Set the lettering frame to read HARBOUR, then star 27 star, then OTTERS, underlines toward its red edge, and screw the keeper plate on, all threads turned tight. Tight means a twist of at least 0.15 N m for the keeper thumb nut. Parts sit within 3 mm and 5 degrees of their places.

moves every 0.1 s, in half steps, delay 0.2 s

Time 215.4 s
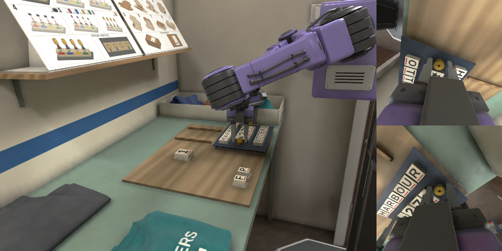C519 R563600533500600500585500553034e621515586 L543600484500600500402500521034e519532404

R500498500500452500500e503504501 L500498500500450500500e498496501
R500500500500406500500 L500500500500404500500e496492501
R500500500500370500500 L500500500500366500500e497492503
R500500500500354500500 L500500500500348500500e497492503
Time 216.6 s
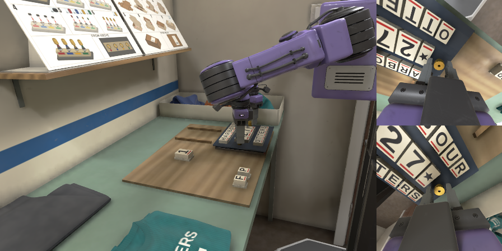C519 R563600533500600500424500565034e622517586 L543600484500600500516500401034e518528405

R500500500500344500500 L500500500500338500500e496486506
R500500500500344500500 L500500500499338498500e498490505
R500498500501344502500 L500500500499338498500e497490503
R500498500501344502500 L500500500500338500500e497490503
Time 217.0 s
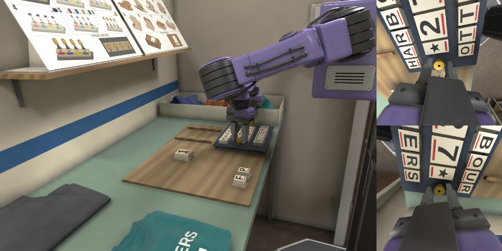C519 R563600533500600500401500486034e622517586 L543600484500600500586500450034e517526406

R502500499500344500500 L500500500500338500500
R500500500500344500500e502504499 L502500499500338500500e497490503
R499500498500344500500 L500500500500338500500
R499500498500344500500e504506500 L500500500500338500500e497490503
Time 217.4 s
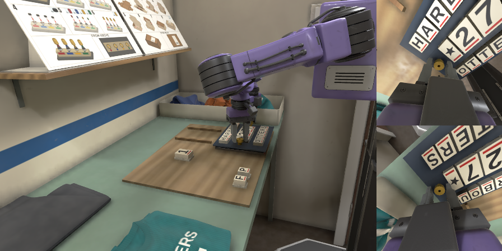C519 R563600533500600500446500416034e622518586 L543600484500600500594500535034e517524407

R500500500500342500500 L500498500500338500500
R500500500500344500500e504506500 L499500498500338500500e497488503
R500500500500344500500 L499498498500338500500e496486501
R500500500500352500500 L500500500502346499500e498492501
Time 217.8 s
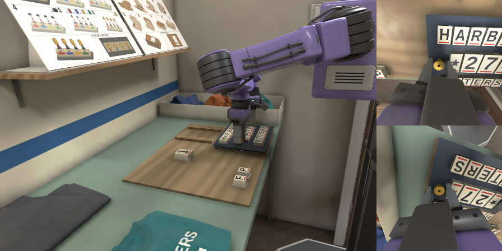C519 R563600533500600500528500404034e623518586 L543600484500600500532501595034e516522408

R500500500500390500500 L500500500502388499500
L500500500500434500500
L500500500500472500500
hold
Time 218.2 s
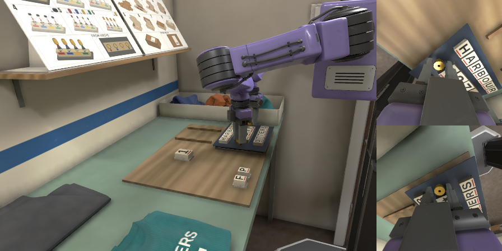C519 R563600533500600500581500441034e623519586 L543600484500600500465500594034e516521408

hold
hold
R500500500500500500481 L500500500500500500480
hold
hold
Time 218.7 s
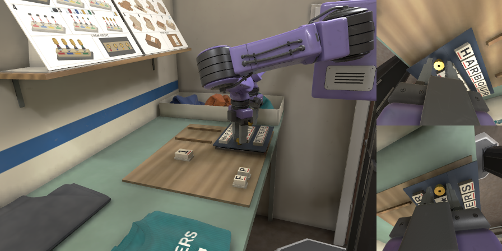C519 R563600533500600500583500444034e623519586 L543600484500600500461500592034e516520408

hold
hold
hold
R500500500500508500500 L500500500500508500500
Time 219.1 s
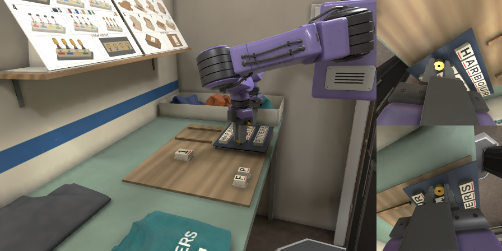C519 R563600533500600500583500444025e623519586 L543600484500600500461500592024e516520408

R500500500500546500500 L500500500500548500500e501506497
R500500500500592500500 L500500500500594500500e502510495
R500500500500628500500 L500500500500630500500e502512495
R500500500500646500500 L500500500500648500500e502512495
R500500500500652500500 L500500500500654500500e502512495
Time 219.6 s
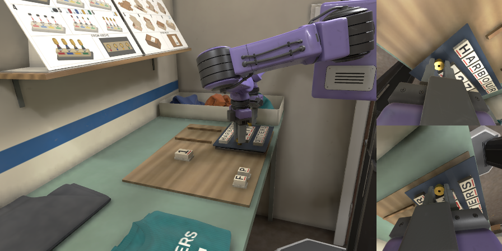C519 R563600533500600500564500423025e623519586 L543600484500600500490500599024e516521408

R500500500500656500500 L500500500500656500500e503512497
R500500500500656500500 L500500500500656500500e503516492
R500500500500656500500 L500500500500656500500
R500500500500656500500e500496500 L500500500500656500500e502514495
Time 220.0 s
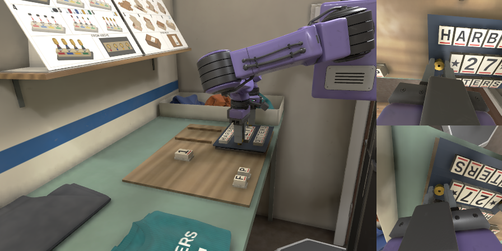C519 R563600533500600500486500401025e623518586 L543600484500600500567500574024e516523407

R500500500500656500500 L500500500500658500500e503512497
R500500500500656500500 L500500500500658500500e504514494
R500500500500656500500 L500500500500658500500
R500500500500656500500e498498501 L500500500500656500500e504512494
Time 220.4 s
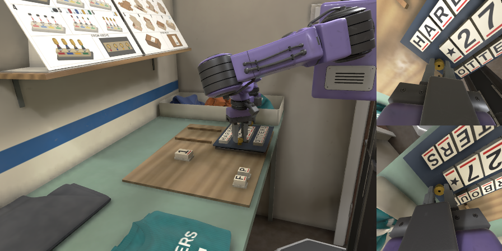C519 R563600533500600500416500445025e622518586 L543600484500600500600500498024e517525406

R500500500500656500500 L500500500500656500500
R500500500500656500500e500500500 L500500500500656500500e504514494
R500500500500656500500 L500500500500658500500e505516496
R500500500500656500500 L500500500500658500500
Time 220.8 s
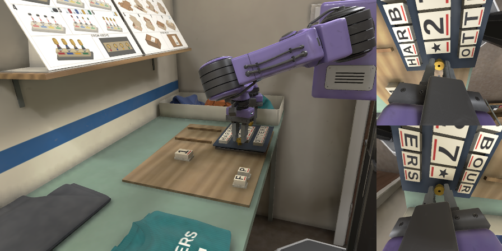C519 R563600533500600500404500527025e622517586 L543600484500600500564500423024e517527406

R500500500500656500500e497498499 L500500500500658500500e503512497
R500500500500656500500 L500500500500658500500
R500500500500656500500e497498499 L500500500500656500500e505514496
R500500500500656500500 L500500500500656500500
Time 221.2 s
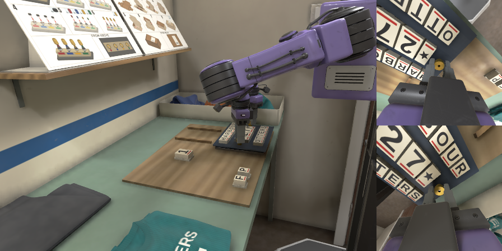C519 R563600533500600500457500590025e622516586 L543600484500600500484500401024e518529405

R500500500500656500500e497498499 L500500500500656500500e505514496
R500500500500656500500 L500500500500658500500
R500500500500648500500e498500501 L500500500500650500500e505512496
R500500500500610500500 L500500500500610500500
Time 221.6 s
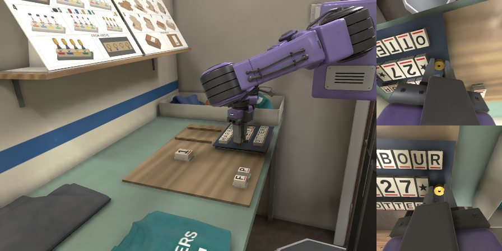C519 R563600533500600500539500592025e622516586 L543600484500600500415500448024e518530405

hold
L500500500500526500500
hold
hold
